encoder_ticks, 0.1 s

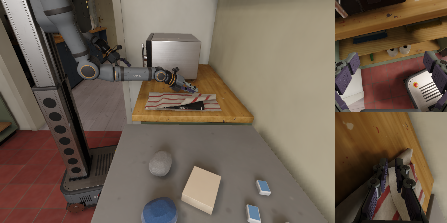R joints 5 -7 81 -7 -24 126, 648 -167 895, 88 1 -47, 39 -58 72, 14. L joints -64 49 136 -12 -22 37, 296 226 916, 69 -25 -68, -40 -91 -7, 106. Torso joints 823. Camera 282 -965 1273, 22 83 -52, 97 -24 3
2106,1970,2970,1967,1775,3483,14,1316,2603,3590,1908,1798,2474,106,823

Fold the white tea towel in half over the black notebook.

2107,1971,2966,1967,1776,3483,0,1316,2603,3590,1908,1798,2474,106,823
